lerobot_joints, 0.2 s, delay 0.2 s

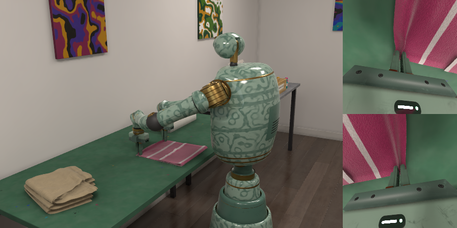R joints 64 13 -67 61 87 -102 -15, 559 -110 16, 2 1 -100, 100 -1 2, 6. L joints 67 18 -73 61 92 -99 -19, 564 149 16, 0 2 -100, -100 0 0, 6. Torso joints 341. Base. Camera -576 1626 764, 51 -82 -27, -85 -52 -3
{"right_j1.pos": 63.7, "right_j2.pos": 13.3, "right_j3.pos": -67.1, "right_j4.pos": 61.1, "right_j5.pos": 86.9, "right_j6.pos": -102.2, "right_j7.pos": -15.3, "right_grip.pos": 5, "left_j1.pos": 67.2, "left_j2.pos": 17.8, "left_j3.pos": -73.4, "left_j4.pos": 60.6, "left_j5.pos": 92.2, "left_j6.pos": -99.4, "left_j7.pos": -18.8, "left_grip.pos": 5, "t1.pos": 340.8, "forward.pos": 0.0, "left.pos": 0.0, "turn_left.pos": 0.0}

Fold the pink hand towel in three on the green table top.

{"right_j1.pos": 63.2, "right_j2.pos": 13.6, "right_j3.pos": -67.2, "right_j4.pos": 61.8, "right_j5.pos": 87.4, "right_j6.pos": -102.7, "right_j7.pos": -14.7, "right_grip.pos": 6, "left_j1.pos": 66.6, "left_j2.pos": 18.6, "left_j3.pos": -73.6, "left_j4.pos": 62.4, "left_j5.pos": 92.0, "left_j6.pos": -99.4, "left_j7.pos": -17.8, "left_grip.pos": 6, "t1.pos": 340.5, "forward.pos": -0.1, "left.pos": 0.0, "turn_left.pos": 0.0}
